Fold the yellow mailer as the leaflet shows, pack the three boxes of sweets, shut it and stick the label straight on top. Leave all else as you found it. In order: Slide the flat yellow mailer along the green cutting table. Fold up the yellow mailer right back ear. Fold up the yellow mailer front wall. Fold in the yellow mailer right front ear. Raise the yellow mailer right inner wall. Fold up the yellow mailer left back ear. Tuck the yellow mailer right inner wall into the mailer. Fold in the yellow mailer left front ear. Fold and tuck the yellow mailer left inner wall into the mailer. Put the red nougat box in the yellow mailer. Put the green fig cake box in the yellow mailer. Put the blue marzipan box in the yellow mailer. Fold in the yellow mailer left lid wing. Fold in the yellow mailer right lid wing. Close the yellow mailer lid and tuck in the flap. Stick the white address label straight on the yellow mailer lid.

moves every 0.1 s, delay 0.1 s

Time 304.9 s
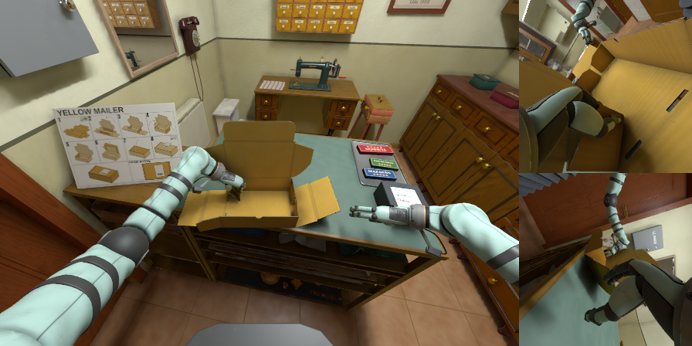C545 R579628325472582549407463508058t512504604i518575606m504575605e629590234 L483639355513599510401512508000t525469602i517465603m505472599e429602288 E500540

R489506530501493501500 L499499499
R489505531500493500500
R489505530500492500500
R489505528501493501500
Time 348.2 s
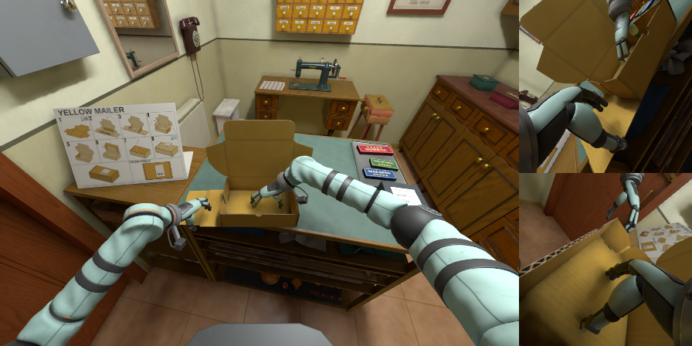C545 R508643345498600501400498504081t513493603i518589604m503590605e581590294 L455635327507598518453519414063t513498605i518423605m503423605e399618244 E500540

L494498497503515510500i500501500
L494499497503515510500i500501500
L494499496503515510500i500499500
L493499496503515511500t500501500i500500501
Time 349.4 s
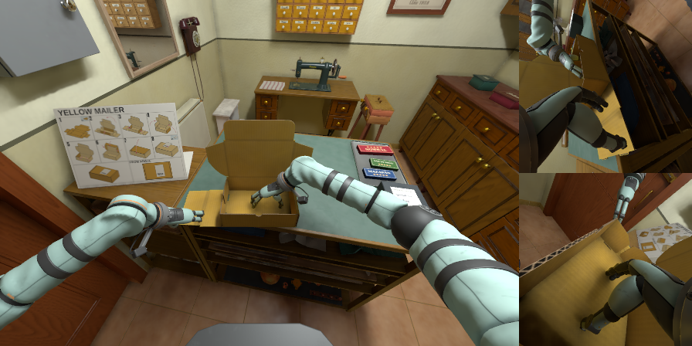C545 R508643345497600501400497504081t513493603i518589604m503590606e582590294 L444634323480590539405492469061t513497605i518424606m503424605e382599249 E500540

L493499496503515511500i500501500m500500501
L493499496503515511500e495492501
Rm501493501 L493499497503515510500i500501500
L492499497503515510500
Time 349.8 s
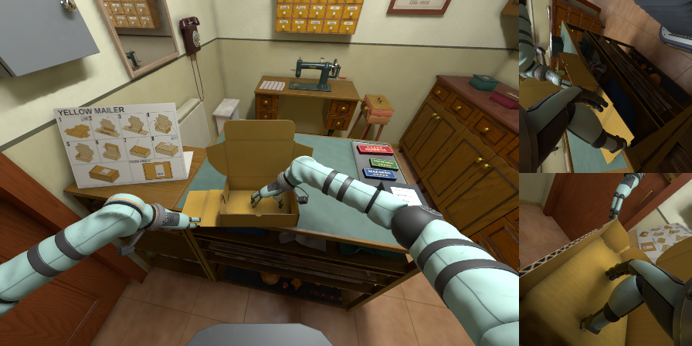C545 R508643345497600501400497504081t513493603i518589604m503590606e582590294 L441634322476584549403478491061t513498605i518424605m503424606e379594249 E500540

L493499496503515511500t500495500i500503500m500502499
Rm501494502 L493499496503514511500t500499500i501500500m500501500
L493500496504513509500i500499500
L493503496505510507500i500499500
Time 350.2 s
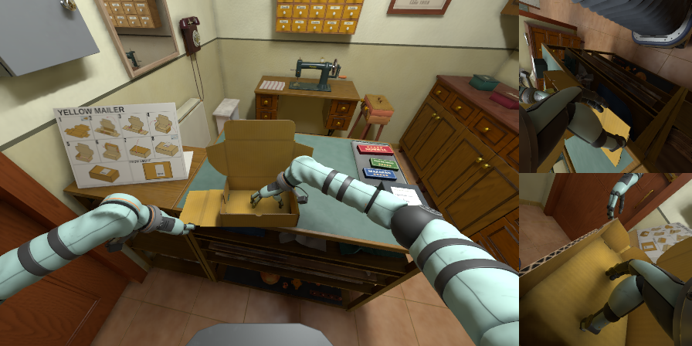C545 R508643345498600501400498504081t513493603i518589604m503590605e582590294 L437634321475577558408462510058t513495605i518426605m503425605e377590249 E500540

L493508497508503504500
L493513497512497499500
L493516497515494496500
L493517497516492495500e510529459
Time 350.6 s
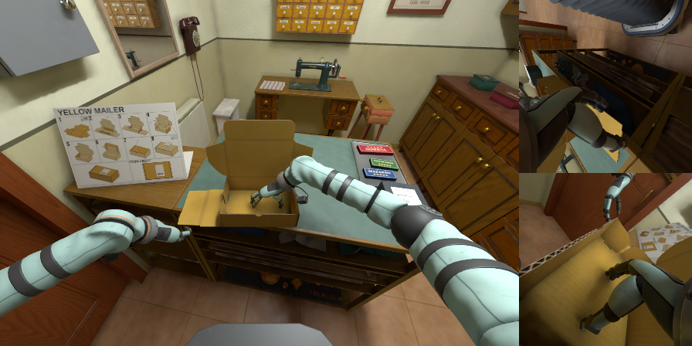C545 R508643345498600501400498504081t513493603i518589604m503590605e582590294 L434638320474567570409458507059t513496605i518425605m503425606e376592242 E500540

L493518497516491495500
L494518498515491495500
L495515503513493496500
L496510509510495497500
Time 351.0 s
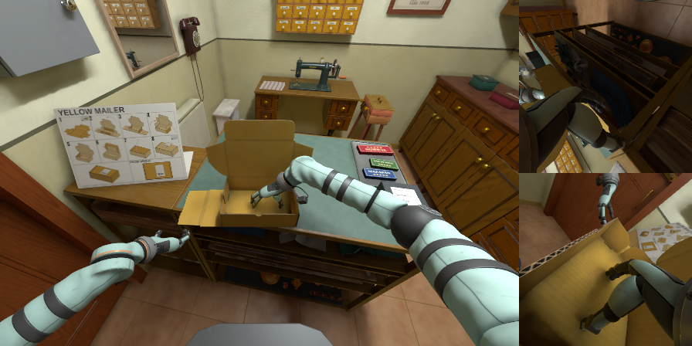C545 R508643346498600501400498504081t513493603i518589604m503590605e582590295 L431646320470552580407466487059t513496605i518425605m503425606e381604225 E500540

L498505517506497498500
L500501523
L501499521
L501499514
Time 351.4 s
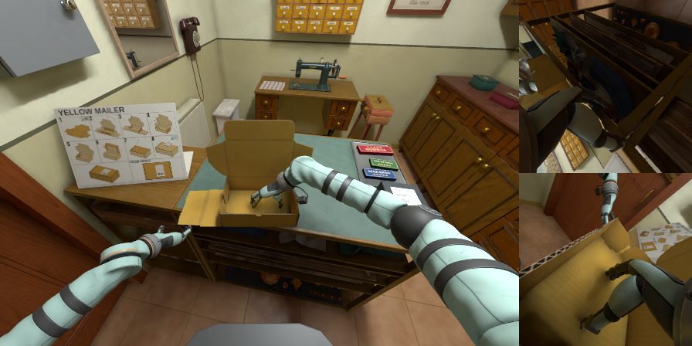C545 R508643346498600501400498504081t513493603i518589604m503590605e581590294 L430648327468547583407470481059t513496605i518425605m503425606e386609225 E500540

L501499507
Lm500501499
hold
hold
Rm501493503
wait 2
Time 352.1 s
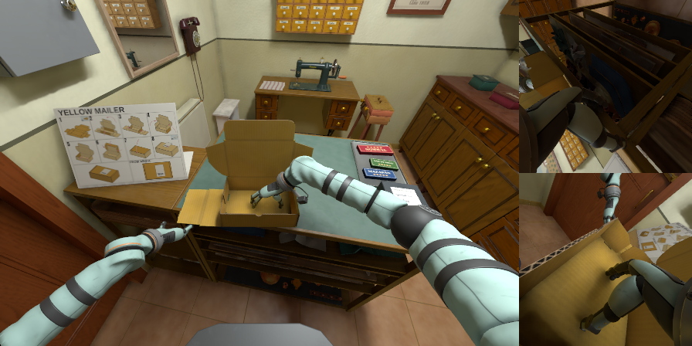C545 R508643346498600501400498504081t513493603i518589604m503590605e581590294 L430648330468547583407470481059t513496605i518425605m504426605e386609229 E500540

hold
L501492500
L501483500499500499500m500499501
Rm501493502 L502474501497501499500e491489508
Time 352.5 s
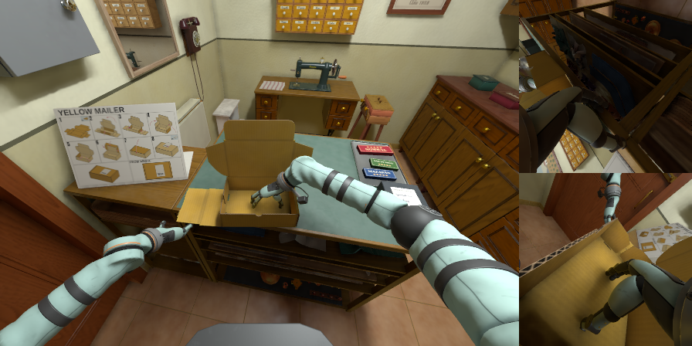C545 R508643346497600501400497504081t513493603i518589604m503590606e582590294 L430646330468547582406470481059t513496605i518425605m504426605e386609229 E500540

L505466502496502499500
L508462503495505498500m499500500
L511462504493507497500
L516464504491509497500
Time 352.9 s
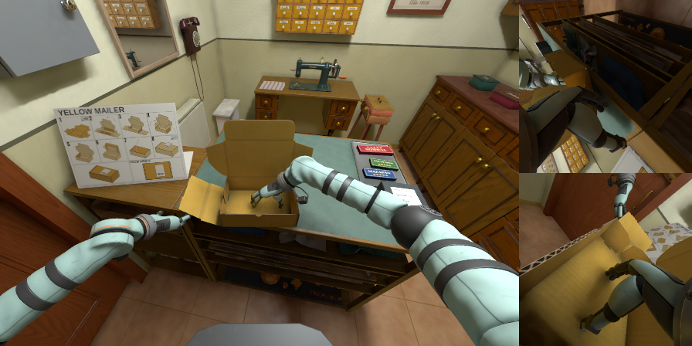C545 R508643346497600501400497504081t513493603i518589604m503590606e582590294 L433631331474553581405471489059t513496605i518425605m504425606e380601235 E500540

Rm501494501 L520466505489510497500
L524470505488510495500
L527474504487510492500e502482531
Rt500501500m501494502 L528479504487510491500
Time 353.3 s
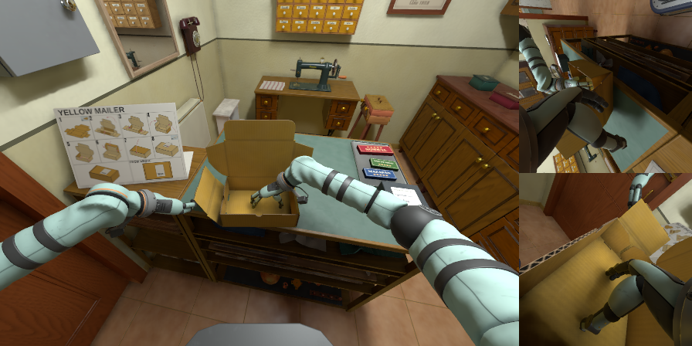C545 R508643345498600501400498504081t513493603i518589604m503589605e582590294 L442619332489567573403476507059t513496605i518425605m503425606e376587249 E500540

L528484505488510491500
L523491505490509492500
L516496504492508491500
L505501503494503489500m500500499
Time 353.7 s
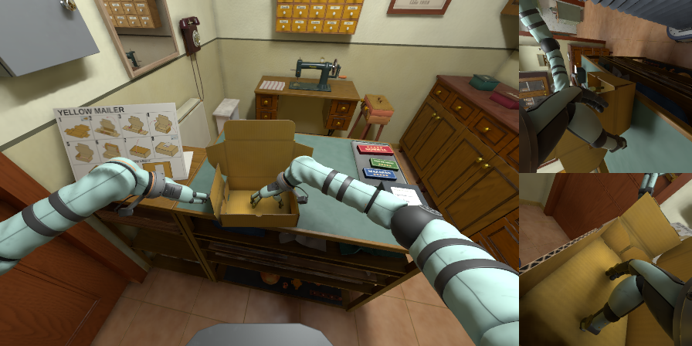C545 R508643345498600501400498504081t513493602i518589604m504590605e582590294 L453614333508579561403491523059t513496605i518425605m503425606e379584261 E500540

L496504503495497486500
L491507503495493485500
L488509503496492484500
Rm501494503 L489509503496492484500
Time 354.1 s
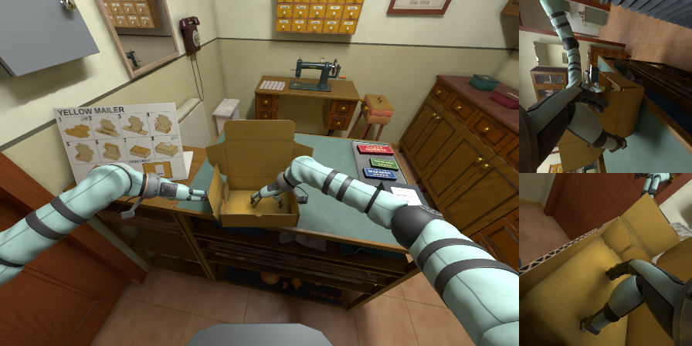C545 R508643345498600501400498504081t513493602i518589604m503590605e582590294 L452616335522580556403514518059t513496605i518425605m503425605e380589258 E500540

L490508505495492486500
L493505513495496490500m500500501
Rt501501500 L497503521496500494500
L501501527496502497500
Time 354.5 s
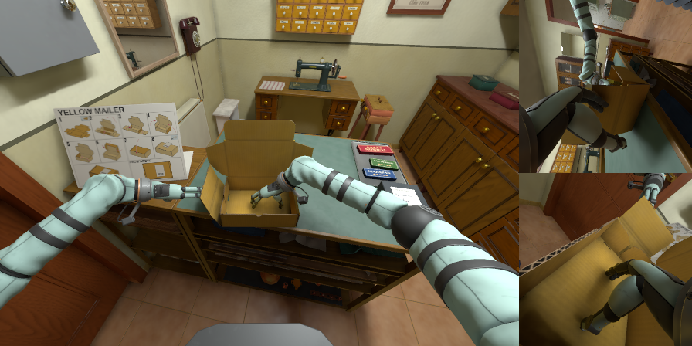C545 R508643346497600501400497504081t513493602i518589604m503590605e582590294 L448619339533579552406534509059t513496605i518425605m503425605e382595254 E500540

L505499529496504499500m500499500
L512495522496504501500
L519492513496502503500t500501500i500499500m500497500
L526490506497501504500
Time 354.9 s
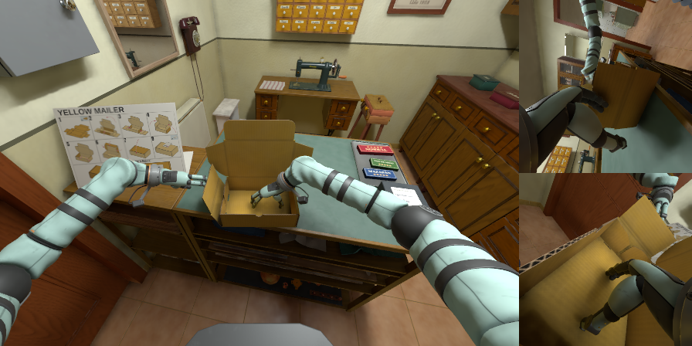C545 R508643345497600501400497504081t514493602i518589604m504590605e582590294 L451619349537581545407535512059t513496605i518425605m503425605e388595266 E500540

L529491501498500504500m500497500
L531495499499499506500
L531501499499498507500
L529509499500497508500
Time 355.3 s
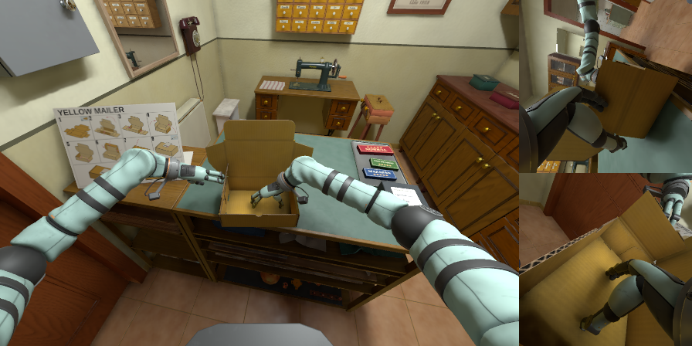C545 R508643345497600501400497504081t514493602i518589604m504590605e582590294 L464617350530585543405528510061t513497605i518425605m503423605e392592273 E500540

Rm501493501 L525516498501496509500m500501500
L519522498503496510500i500497500
L513526498504496510500t500499500i500498500m500502500
L506526498504496508500t500497500i500501500m500501500
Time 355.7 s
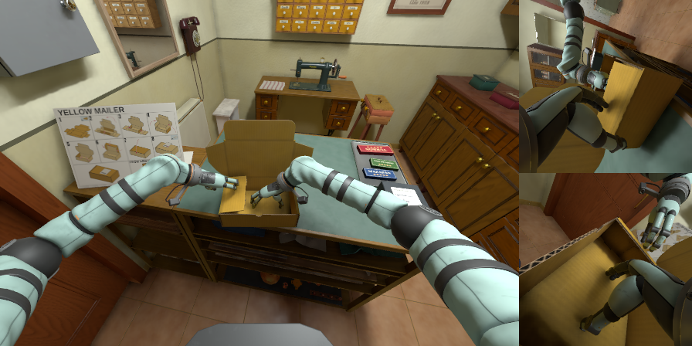C545 R508643345498600501400498504081t513493602i518589604m503590605e582590294 L473625349515587547401514506060t513497605i517426605m503423605e396592277 E500540

L500522498504496506500t500491500i500507500m500502500
L496517499503497506500t501481499i500514499m500506499
L494513499503498505500
Rm501493503 L496509500502498504500t500490499i501511500m500506500
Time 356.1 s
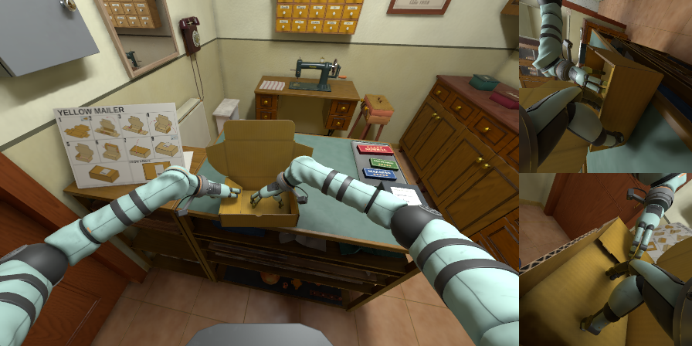C545 R508643345498600501400498504081t513493602i518589604m503590605e581590294 L472633349505585552400505501043t513485605i517431605m503427605e397596276 E500540

L498506501501499504500t499506500i501499500m500502500
L499505501500499504500i501498501m500503501
L500504502500499503500t500505500i501500500m500505500
L501502502500500503500t500501500
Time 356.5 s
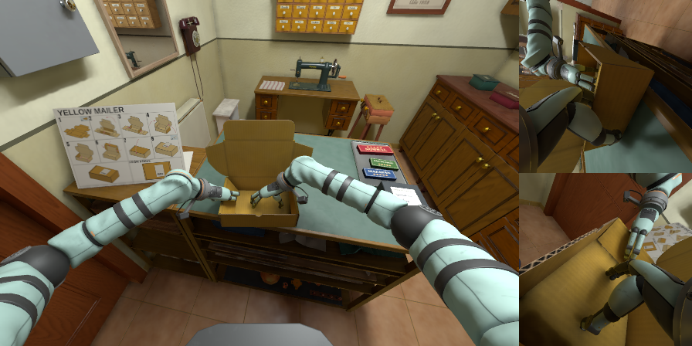C545 R508643345498600501400498504081t513493602i518589604m503590605e581590294 L471636349499585553400500499042t512486604i517432605m503432605e398597275 E500540

L501502501500500503500t500498500i501500500m500502500
L501501501500499503500t500498500i500501500
L501501501t501491499i500506500m500502500
Rm501492502 Lt501484497i499512499m500505499
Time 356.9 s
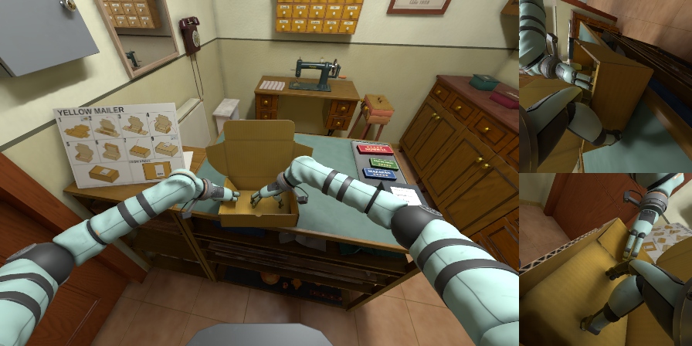C545 R508643345498600501400498504081t513493602i518589604m503590605e581590294 L472637349496584553400496498039t513485604i518432605m503435605e399597277 E500540

Lt501481496i499514498m500506499
Lt499506501i500502500m500500501
Lt499512502m500498501
Lt499514502i500498500
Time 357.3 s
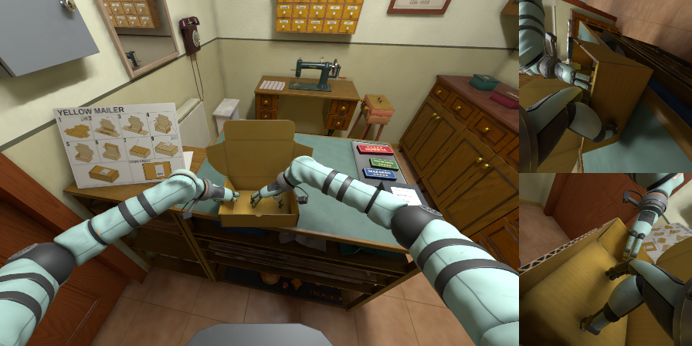C545 R508643345498600501400498504081t513493602i518589604m503590605e582590294 L472637349496584553400496498026t513476603i518438605m503438605e399597277 E500540

Lt500506501
Lt500501500
Li500502500
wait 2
Li500503500
Rt501501500
hold
Li500504500
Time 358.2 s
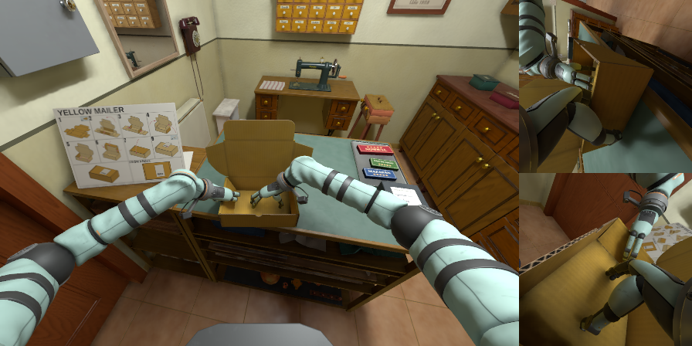C545 R508643345498600501400498504081t513493602i518589604m503590605e581590294 L472637349496584553400496498036t512485605i518435605m503437606e399597277 E500540

hold
hold
hold
hold
Rm501492502
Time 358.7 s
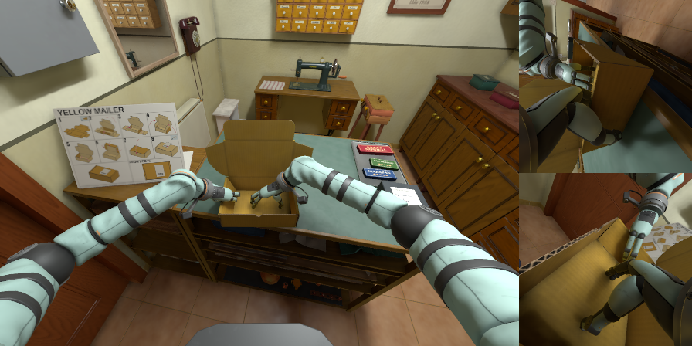C545 R508643345498600501400498504081t513493602i518589604m503590605e581590294 L472637349496584553400496498036t512485605i518437606m503437606e399597277 E500540

Li500503499
hold
Rm501491502
hold
hold
hold
Li500503500
hold
Rt502501500
hold
Rm500491503
hold
hold
hold
Rm501491502
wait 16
Rm501490502
Rt501501500
hold
hold
hold
hold
Rt501501501
Li499502500
hold
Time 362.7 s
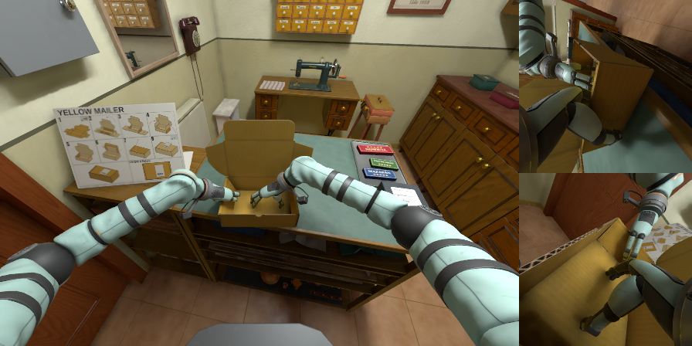C545 R508643345497600501400497504081t514493602i518589604m503590605e581591294 L472637349496584553400496498036t512485604i518437605m503437606e399597277 E500540

Rm501491502
hold
Rt501501500 Li500503500
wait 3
Li501503499
hold
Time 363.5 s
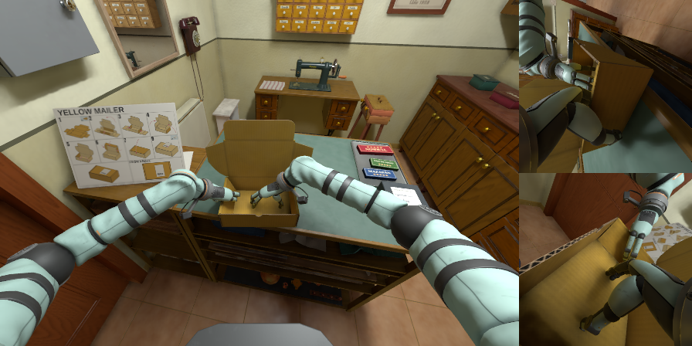C545 R508643345498600501400498504081t514493602i518589604m503590605e581590294 L472637349496584553400496498036t512485604i517437606m503437606e399597277 E500540

hold
hold
Rm501491503 Li500502500
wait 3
Li499502500
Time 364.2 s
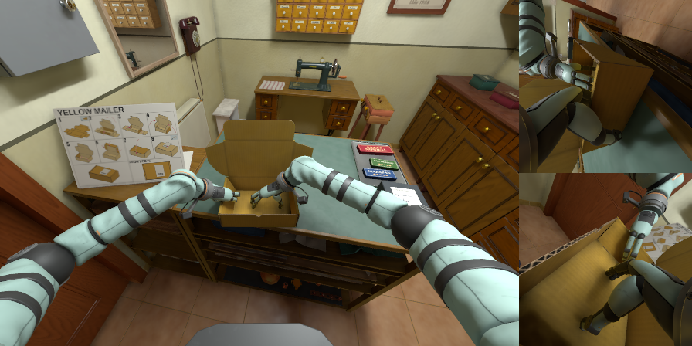C545 R508643345497600501400497504081t514493602i518589604m503590605e581590294 L472637349495584553400496498036t512485604i518437605m503437606e399597277 E500540

Rm501491502
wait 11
Rm501492502 Li501502499
hold
hold
hold
hold
hold
hold
Li499503501
hold
hold
hold
hold
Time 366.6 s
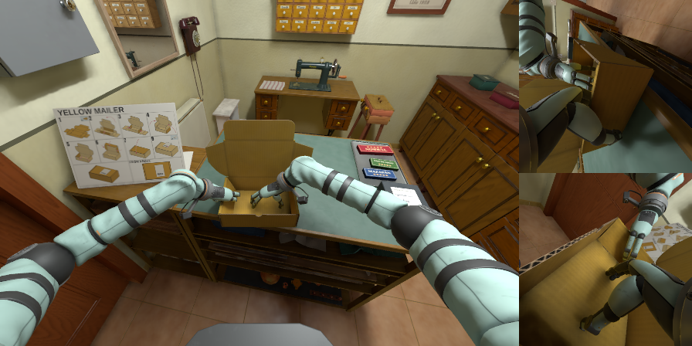C545 R508643345497600501400497504081t514493602i518589604m503590605e581590294 L472637349496584553400496498035t512485604i518437606m503437606e399597277 E500540

Rt500501500m501492501
Li500502499
hold
Rm501492502
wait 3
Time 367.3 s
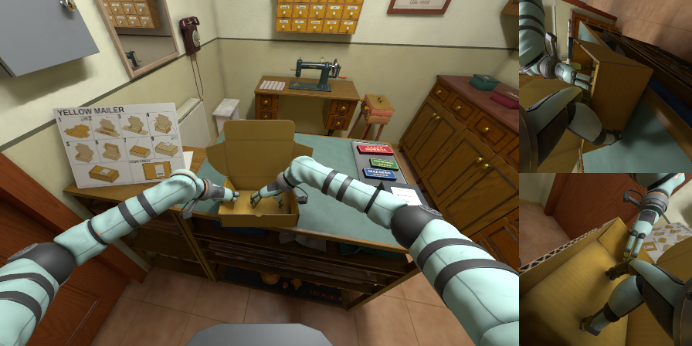C545 R508643345498600501400498504081t514493602i518589604m503590604e581590294 L472637349496584553400496498035t512485604i518437605m503437606e399597277 E500540

Rm501491503
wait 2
Li500501500
hold
Rm501491503
hold
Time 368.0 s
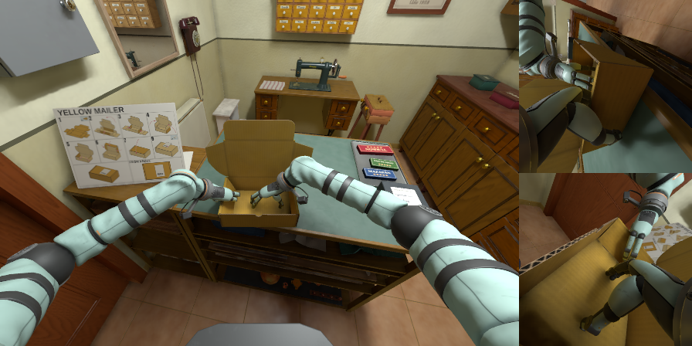C545 R508643345498600501400498504081t514493602i518589604m503590605e581590294 L472637349496584553400496498036t512485604i518437605m503437606e399597277 E500540

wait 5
Rm501491502
hold
Li501502500
hold
hold
hold
hold
Li499502500
hold
hold
hold
L499499501497500500500t500497500m500504500
L499499502494500500500t500491500i500501500m500506500
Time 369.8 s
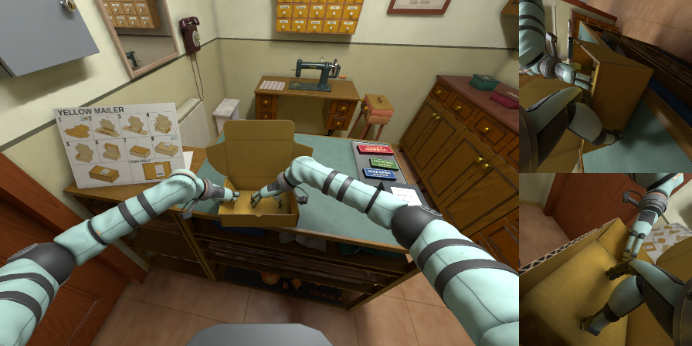C545 R508643345497600501400497504081t514493602i518589604m503590605e582590294 L472637349496585553400496498036t512485604i517437606m503437606e399597277 E500540

L498500502492500501500t500490500
L498500502491500501500t500495500m500500499
L499503502490500500500t500496500
L499506501491500500500t501494498i500507499m500505499
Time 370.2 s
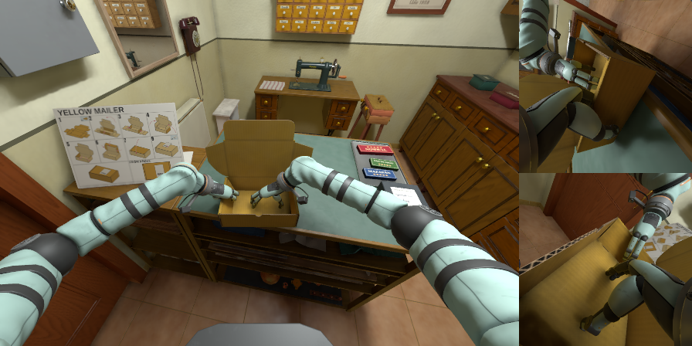C545 R508643345497600501400497504081t514493602i518589604m503590605e581590294 L471637350495591542400495499026t513476605i518437606m503439605e401594280 E500540

L499509501492500500500t502482494i500515497m500510498
L499510501493500500500t503472487i500523493m501514496
L498509500t504471485i500523492m501514495
Rm502490501 L497509500498499502500m501513496
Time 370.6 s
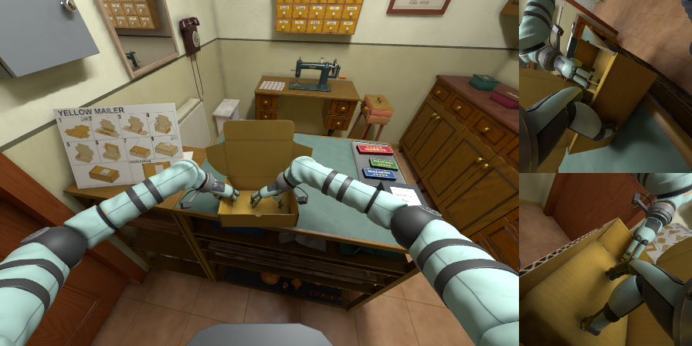C545 R508643346497600501400497504081t513493602i518589604m503590605e581591295 L472639350497595532400497500020t513473604i518440605m503441604e403593283 E500540

Rt501500500 L497508500498500499500i499521493
L496508500499500494500
L496507499499500491500
L497506499499500489500
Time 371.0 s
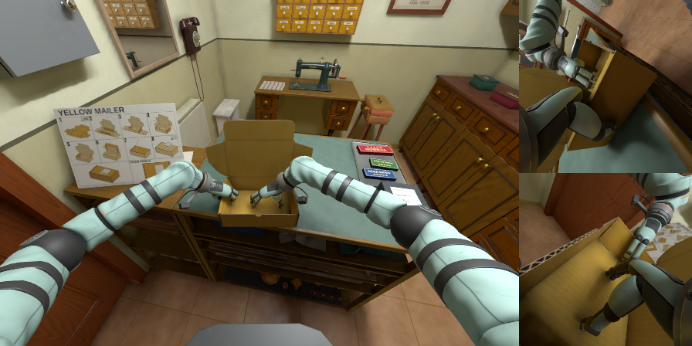C545 R508643346498600501400498504081t513492602i518589604m503590604e581590295 L471639350503595531400504499015t512470602i517442604m503442604e403594282 E500540

L499505500500500490500t504476488
Rm502491503 L500504500500500494500
hold
hold
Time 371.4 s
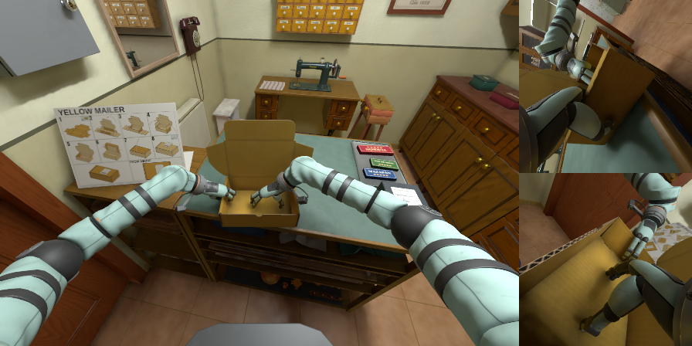C545 R508643345498600501400498504081t514492602i518589604m504589604e582590294 L471640350515594531401516499005t512465600i517449603m504447603e402598278 E500540

L504501499t505478490i500514495m500510498
Rm501492503
Lt505478489m500509497
Rm501493503
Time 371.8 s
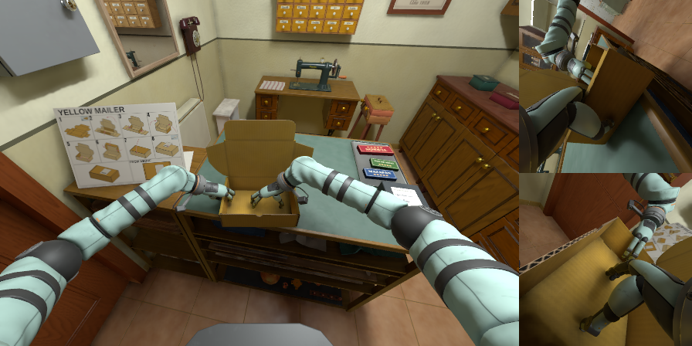C545 R508643345497600501400497504081t514492602i518589604m504589605e582591294 L471640350514594531401516499003t512465601i518450604m503448604e402598278 E500540

hold
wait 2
L504503499504500505500
L505503498509499511500
Rm502493502 L505503498512498513500
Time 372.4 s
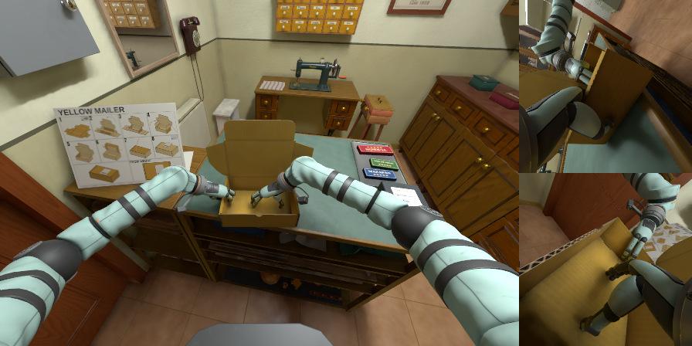C545 R508643345497600501400497504081t514493602i518589604m503589606e582591294 L471640350509593536401510499003t512465601i518450604m503449604e402597278 E500540

L505503498513499511500
Rm502493502 L505502498515500508500
L504501498516500504500t506476487
Rm501494502 L503501498516500501500
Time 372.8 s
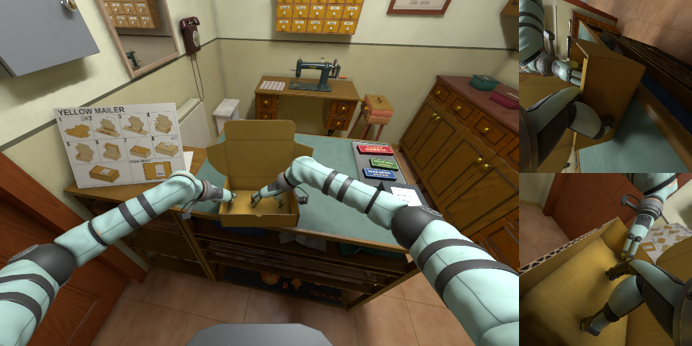C545 R508643345497600501400497504081t514493602i518589604m504589605e582591294 L471640350496584554400496498004t513466602i518450603m503449604e400598277 E500540

L503502498515500500500
L503505498511500500500
L502509498t503474485i498512495
L502512498t502474486i498513494
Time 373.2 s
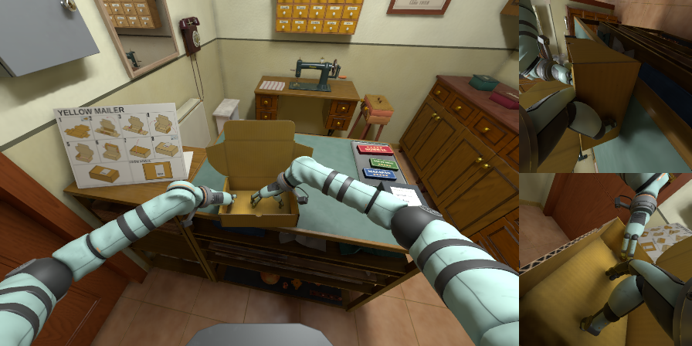C545 R508643345497600501400497504081t514493602i518589604m503590605e582591294 L471639350495575566400496496004t515468602i518451603m503450604e399602272 E500540

L502513499t502480491i499510496m500505498
L501513499t502493497i501503499m500502499
Lt502500500i502499500m500499500
Lt502501500i501498500m500498500
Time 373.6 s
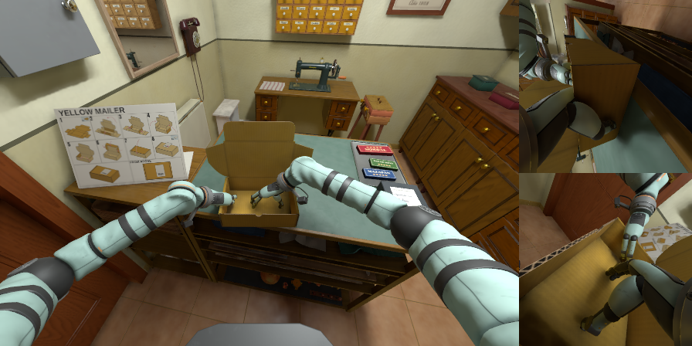C544 R508643346497600501400497504081t513493602i518589604m503590605e581591295 L471640350494576564400496496006t512469603i517452603m503451603e399602273 E500540

hold
hold
Li500501500
Lt503496499i500503500
Rm502493501
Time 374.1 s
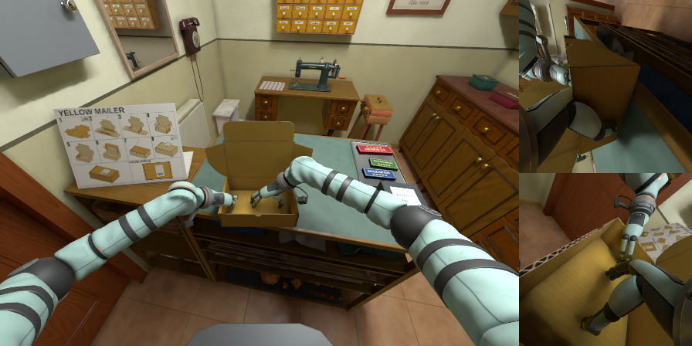C545 R508643346497600501400497504081t513494602i518589604m503590605e581591295 L471640350494576565400496496010t513473603i518450603m503449604e399602272 E500540

Lt503495498
Rt501500500 Lt503495498
Rm503492502 Lt503494498
Lt503494498
hold
Lt503493497
hold
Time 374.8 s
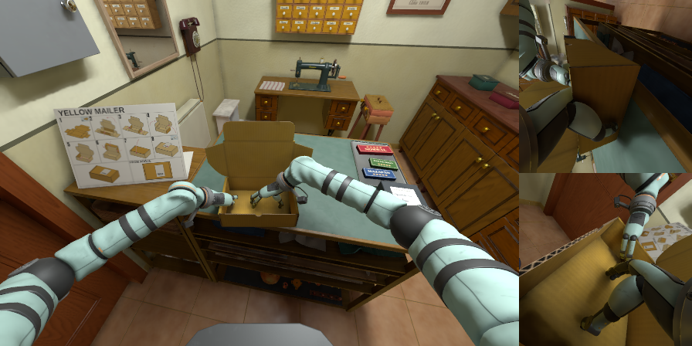C545 R508643346498600501400498504081t513494602i518589604m503590605e581590295 L471640350494576565400496496009t514472603i518452603m503449604e399602272 E500540

Rt501500501 Lt503492497
Rm502491503
Lt503491497
Lt504490497
hold
Lt504489496
hold
Lt504488496
Lt504488495
Rm502491502
Lt504487495
hold
Lt504486495
Li500501499
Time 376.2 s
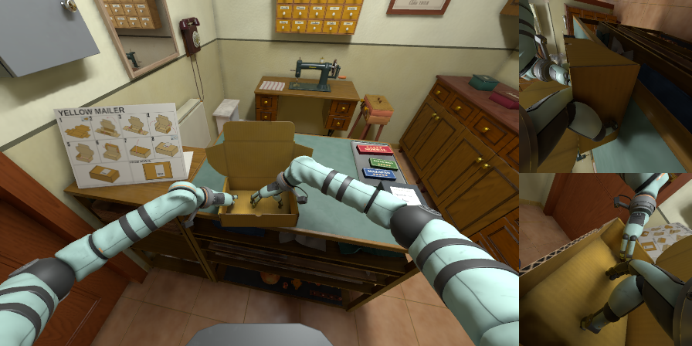C545 R508643346498600501400498504081t514494603i518589604m503590605e581590295 L471640350494576565400495496008t515470603i518452603m503449604e399603272 E500540

Rt502500500
Lt504486494
L499511500i500502500
Lt503485494
hold
hold
Rm502490502 Li500502499
hold
hold
Lt504484493
hold
hold
Li499502499
Rm502490501
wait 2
Lt503484493i500503499
Lt503483493
Rm502490502
hold
Rm502490503
Lt504483493
hold
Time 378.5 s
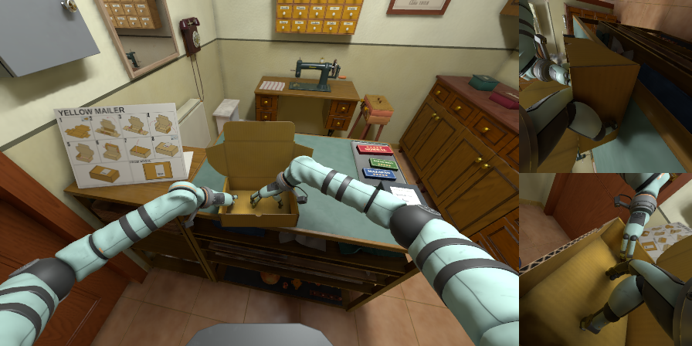C545 R508643346498600501400498504081t514493603i518589604m503590605e581590295 L471640350493576565400495495007t515470602i518452603m503449604e399603272 E500540

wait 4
Lt504482492
hold
hold
hold
Li500504499
hold
hold
hold
R501504501 L499510500503502499500i500503499
R500498502t501504501i500497501m502486501 L499508500501502499500t503484493i500501499m500498500
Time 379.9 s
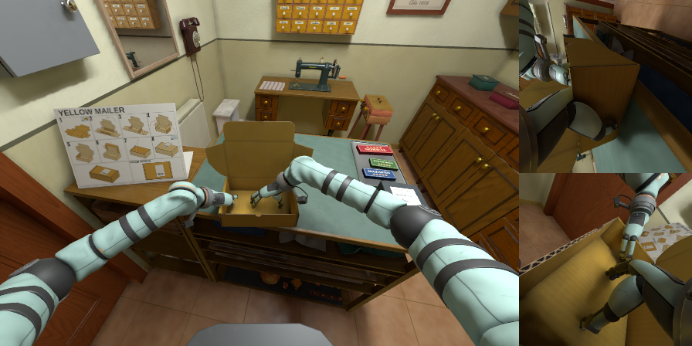C545 R508643346498600501400498504081t514494603i518589604m504590605e581590295 L471640350493576564400495495007t515470603i519453603m503449604e399603272 E500540

R501485503499500497500t499498501i500500501m502489502 L499504501499502499500t503485493i500500499
R504470503t498500502i500497501m500489500 L499501501496502499500t504485493i499501499
R508457500t498495500i500501500m499505500 L500498501496502499500t504488494i499500499m500498500
R514450496500501500500t499499500i500499500m498507498 L501497500497501499500t500498501i499495502m500500502
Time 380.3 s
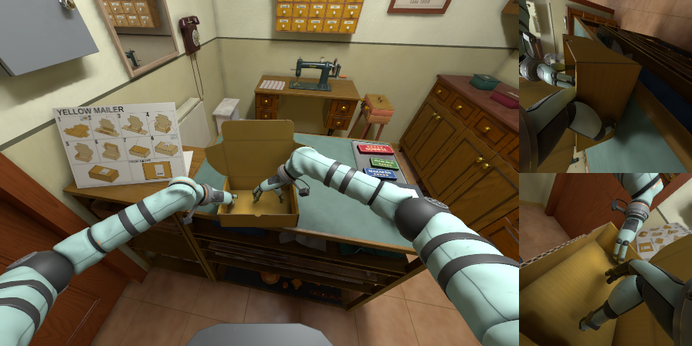C545 R509634346500600500400500504076t514493604i518586605m505577607e583586295 L471640349494581559400495497006t515467601i519449603m503447604e399600273 E500540

R521450493500504500500t499498499i500502499m498510498 L501497498499501499500t498505503i499495502m500498502
R526454491500508500500t499500500m499505499 Lt499495500i499504500m501502500
R528461492499512500500 Lt501482492i499514495m501507497
R527469494499515500500 Lt503471484i499522491m501512495
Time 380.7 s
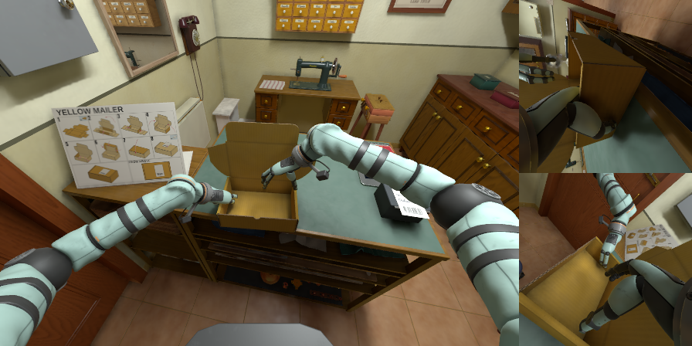C545 R519613343501600501401500513081t513491604i518587605m504587605e594575294 L471639349495582557400495498008t514467603i517447605m503446605e398598274 E500540

R524477498499516500500t500501500
R520483501500517500500i500499501m500499500
R518486501500518500500t500501500
R518486501500518500500i500498501 L500499500
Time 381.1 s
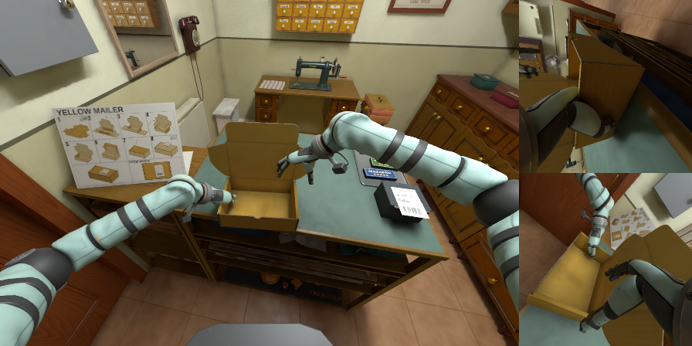C545 R529604343501600501407500538081t513492604i518587605m504587605e605567289 L471640349495582557400496498004t513465602i515449604m504448604e398598274 E500540

R518486501500517500500m500499500 L501499501500497500500
R517487501500517500500t500501501m500499500 L503499502500495500500
R518487502499518500500 L504499504501491500500
R518487502499518500500t500502501i500499500m500498500 L506499507501487500500
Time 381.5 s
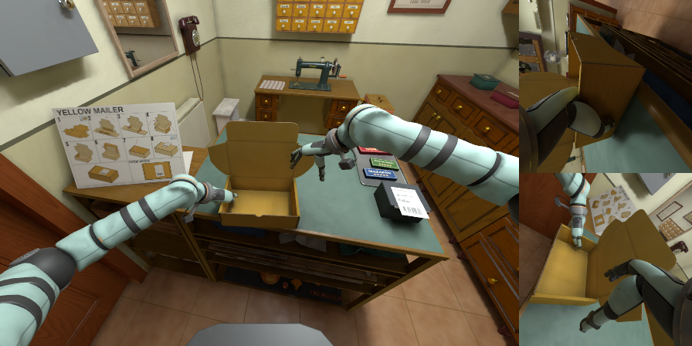C545 R536598344501600500421500561081t513492604i518586605m504586605e611561285 L472640350492582557400496493004t512465602i515449604m504448604e400599274 E500540

R517486502500517500500t500505501m500499500 L509499509500484500500
R518486502501517500500t500510502i500497501m500497500 L510499511500483500500
R518486501500518500500t500501500i499500500m500499500 L510499510501484500500
R517486501500518500500t500504501i500496501m500497500 L509499508501486500500
